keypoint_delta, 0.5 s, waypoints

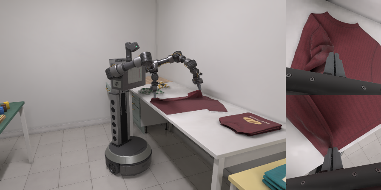R 116 533 1830, 0 100 0, -6 0 -100, 2. L 596 474 1925, 36 92 13, 43 -4 -90, 2. Base. Camera 1440, 0 27 96, 100 1 0

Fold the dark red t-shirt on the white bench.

R505520480503500495497500505 L519560460500500504504500496 B500500500
